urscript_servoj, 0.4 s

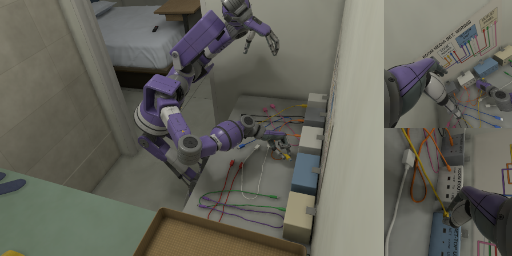R joints 106 52 -89 114 17 -59 19, 622 -191 68, 59 -48 -65, 66 75 5, 3, tips 14 35 125, 16 61 125, 6 45 66, -10 42 58. L joints 158 2 -62 66 77 -115 61, 482 -54 481, 0 0 -100, -100 0 0, 96, tips 15 12 123, 21 -106 124, 4 -106 125, -13 -107 122. Torso joints 354. Base. Camera 724 -1151 1015, -38 69 -62, 91 38 -15
servoj([1.8472, 0.9091, -1.5462, 1.9850, 0.2933, -1.0343, 0.3234]) # right
rq_move(247) # right
set_thumb([0.014, 0.035, 0.125]) # right
set_index([0.016, 0.061, 0.125]) # right
set_middle([0.006, 0.045, 0.066]) # right
set_ring([-0.010, 0.042, 0.058]) # right
servoj([2.7546, 0.0303, -1.0806, 1.1434, 1.3395, -2.0069, 1.0575]) # left
rq_move(0) # left
set_thumb([0.015, 0.012, 0.123]) # left
set_index([0.021, -0.106, 0.124]) # left
set_middle([0.004, -0.106, 0.125]) # left
set_ring([-0.013, -0.107, 0.122]) # left
set_torso([0.354])
set_base([0.000, 0.000, 0.0000])

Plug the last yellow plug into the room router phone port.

servoj([1.8915, 0.9879, -1.5653, 2.1340, 0.4052, -0.8580, 0.1386]) # right
rq_move(255) # right
set_thumb([0.015, 0.049, 0.120]) # right
set_index([0.018, 0.046, 0.120]) # right
set_middle([0.007, 0.045, 0.063]) # right
set_ring([-0.010, 0.043, 0.057]) # right
set_base([0.000, 0.000, -0.0001])
